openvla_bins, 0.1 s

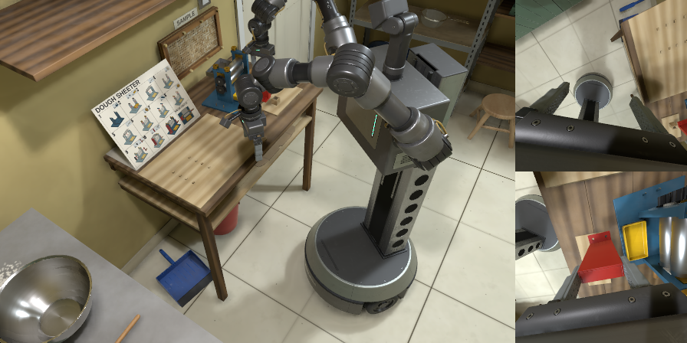R 20 -455 1790, 6 67 74, -86 -34 38, 68. L -16 -85 1291, 5 68 73, -32 -68 66, 110. Base. Camera 1213, -5 -68 -73

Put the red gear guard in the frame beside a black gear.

107 135 127 128 127 127 134 128 128 128 128 128 128 255 128 128 128
